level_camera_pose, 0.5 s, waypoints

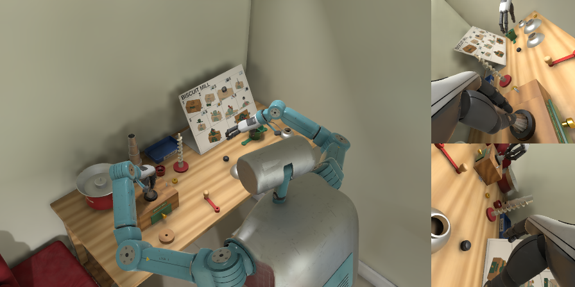R 131 1151 1379, -22 90 37, -95 -12 -29, 96, tips 15 -11 123, 21 105 124, 4 105 126. L -233 1143 1056, 3 100 8, -40 9 -91, 1, tips 15 -39 124, 21 -55 125, 4 -55 125. Base. Camera 1290, 1 66 76, 100 -2 0
R533788595478590537405488471096t500500500i500500500m500500500 L442786514503600508460509409001t500500500i500500500m500500500 B500500500

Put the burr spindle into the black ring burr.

L442787514503600508460509409000t500494498i500504499m500504498
